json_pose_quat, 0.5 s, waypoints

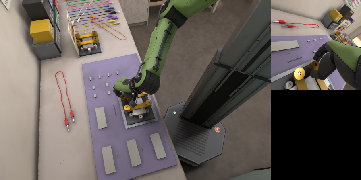R 272 -461 70, 0 1 -100, -23 -97 -1, 35, tips 12 21 124, 22 72 125, 9 72 124, -10 41 59. Base. Camera 574 -273 728, -47 -20 -86, -41 91 1
{"arm": {"position": [0.272, -0.461, 0.070], "rotation": [0.004, -0.994, 0.113, 0.000], "gripper": 0.035, "thumb": [0.012, 0.021, 0.124], "index": [0.022, 0.072, 0.125], "middle": [0.009, 0.072, 0.124], "ring": [-0.010, 0.041, 0.059]}, "base": [0.000, 0.000, 0.000]}

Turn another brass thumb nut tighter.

{"arm": {"position": [0.271, -0.461, 0.070], "rotation": [0.004, -0.994, 0.112, -0.002], "gripper": 0.036, "thumb": [0.014, 0.021, 0.124], "index": [0.024, 0.073, 0.125], "middle": [0.007, 0.072, 0.125], "ring": [-0.010, 0.041, 0.066]}}
